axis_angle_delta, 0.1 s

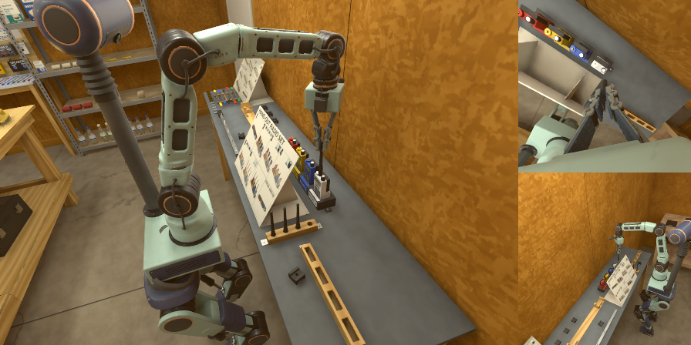R 473 15 1135, 0 -1 -100, 75 -67 1, 8. Base. Camera 113 -617 1590, 19 77 -61, 95 -30 -9

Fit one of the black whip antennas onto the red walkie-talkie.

position: 3.0 5.2 1.9; rotation: 0.00 0.00 1.00 25.5; gripper: 0.0
base: 0.0 0.0 0.0
